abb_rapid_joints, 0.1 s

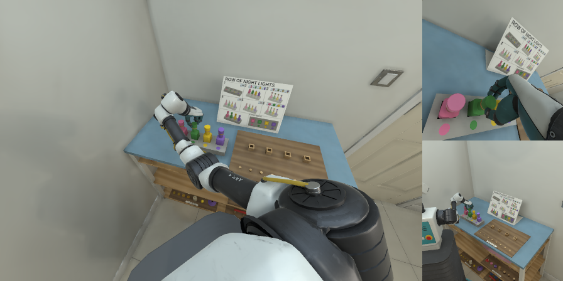R joints 46 -7 58 -41 -95 73, 605 -267 150, 0 1 -100, 26 -97 0, 25, tips 14 27 124, 25 67 126, 6 67 125, -10 42 56, -22 41 51. Torso joints 440. Base. Head -32 49. Camera 59 -43 680, 56 -34 -76, -52 -85 0
MoveAbsJ [45.9,-6.9,58.4,-41.0,-94.6,72.6], vmax, fine, tool0;
g_MoveTo 25.4;
Set_thumb [14.4,26.6,124.0];
Set_index [24.5,67.0,125.6];
Set_middle [6.4,66.8,124.9];
Set_ring [-10.0,42.3,56.1];
Set_little [-21.8,41.5,51.1];
Set_torso [439.8];
Set_base [0.0,0.0,0.0];
Set_head [-31.6,48.9];

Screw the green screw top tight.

MoveAbsJ [55.2,-6.9,40.4,-41.1,-101.6,95.9], vmax, fine, tool0;
g_MoveTo 10.9;
Set_thumb [16.4,43.7,119.1];
Set_index [22.9,58.0,123.4];
Set_middle [6.1,58.4,122.0];
Set_ring [-10.5,41.9,56.6];
Set_little [-21.4,41.5,51.2];
